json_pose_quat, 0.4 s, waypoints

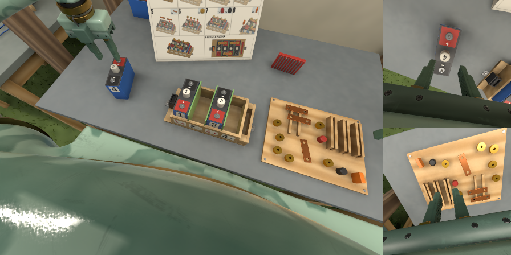R 370 -370 172, 0 0 -100, -1 100 0, 22. L 402 394 147, 0 -1 -100, 26 -97 1, 45. Base. Head 19 68. Camera 118 19 498, 36 12 -92, 32 -95 0
{"right": {"position": [0.370, -0.370, 0.172], "rotation": [0.001, -0.005, 1.000, 0.000], "gripper": 0.022}, "left": {"position": [0.402, 0.394, 0.147], "rotation": [0.003, 0.991, 0.131, 0.000], "gripper": 0.045}, "base": [0.000, 0.000, 0.000], "head": [0.329, 1.179]}

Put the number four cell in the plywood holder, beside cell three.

{"right": {"rotation": [-0.001, 0.000, 1.000, 0.000]}, "left": {"position": [0.402, 0.400, 0.137], "rotation": [0.000, 0.991, 0.133, 0.001]}, "base": [0.000, 0.001, 0.000]}
